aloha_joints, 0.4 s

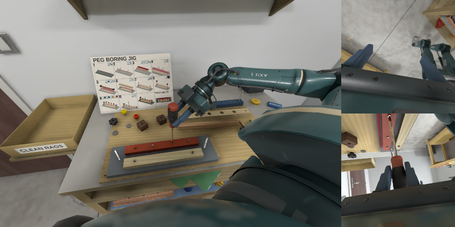R joints 78 91 -85 121 -45 58 -70, 353 -245 182, 10 78 -62, -99 12 -1, 30. L joints 47 114 -32 108 111 -101 4, 271 514 289, 0 0 -100, 0 -100 0, 110. Torso joints 427. Base. Head -36 42. Camera 98 -49 502, 60 -44 -67, -59 -81 0
[0.824, 1.983, -0.562, 1.879, 1.932, -1.765, 0.077, 1.00, 1.365, 1.595, -1.477, 2.115, -0.792, 1.004, -1.230, 0.27, 0.427, 0.000, 0.000, 0.000, -0.626, 0.732]

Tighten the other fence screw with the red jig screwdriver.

[0.824, 1.983, -0.563, 1.879, 1.932, -1.765, 0.076, 1.00, 1.384, 1.584, -1.449, 2.110, -0.784, 1.040, -1.207, 0.00, 0.427, 0.000, 0.000, 0.000, -0.625, 0.731]
